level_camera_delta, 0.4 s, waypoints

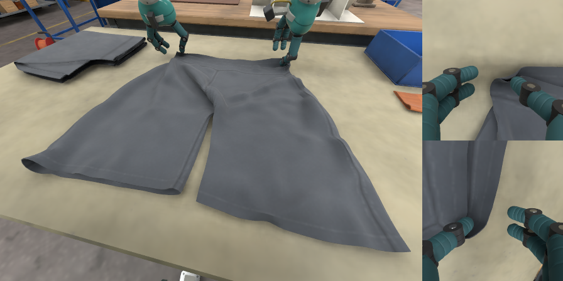R 207 189 477, 7 91 42, -7 -41 91, 39, tips 0 -31 146, 12 25 147, -12 25 147. L -124 197 535, 9 89 44, 98 0 -20, 39, tips 0 29 146, 12 -24 147, -12 -29 147. Base. Head 12 52. Camera 233, 0 79 62, 100 0 0

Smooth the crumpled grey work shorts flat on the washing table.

R502476505500500499495t500505499i500500500m500500500 L499477501497499500495t500497500i500500500m500503500 B499500500
